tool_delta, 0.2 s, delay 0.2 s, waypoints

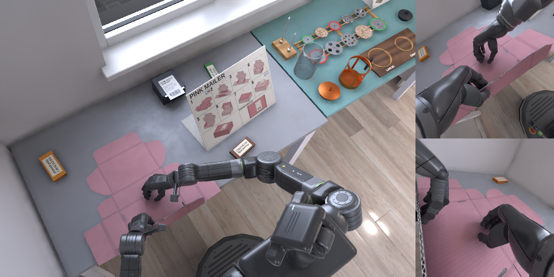R -158 1407 427, -20 94 -29, -95 -12 28, 17, tips 15 32 124, 21 64 125, 4 64 125, -12 66 121, -28 67 109. L -146 1367 296, 33 94 -3, 36 -16 -92, 0, tips 17 -43 122, 22 -56 125, 4 -54 123, -12 -53 122, -28 -55 109. Base. Camera 1428, 4 89 45, 100 -5 0

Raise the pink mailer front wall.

R478492431497499489507t500494501i500503500m500503500r499501500l500502500 L500498501499501500500t499474487i498521490m500503497r500503499l500500500 B500500500
